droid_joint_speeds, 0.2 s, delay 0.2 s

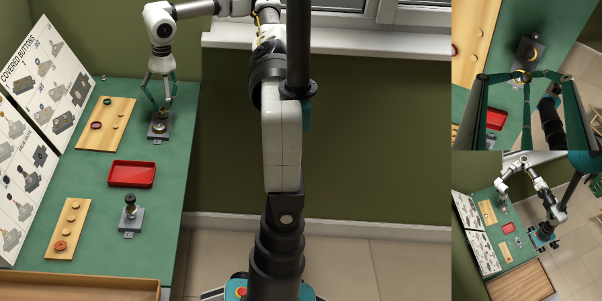R joints 53 92 -48 118 -90 89 34, 380 -401 79, 0 1 -100, -99 13 0, 24, tips 0 -19 199, 16 9 199, -16 10 199. Torso joints 268. Base. Camera 152 1111 1120, 1 -78 -62, -100 -5 4

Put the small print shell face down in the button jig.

[-0.09, 0.04, -0.09, -0.02, -0.04, -0.22, 0.23, 0.95, 0.000, 0.000, 0.000, 0.000, 0.000, 0.000, 0.000, 0.000, 0.000, 0.000, 0.000, 0.000, 0.00]
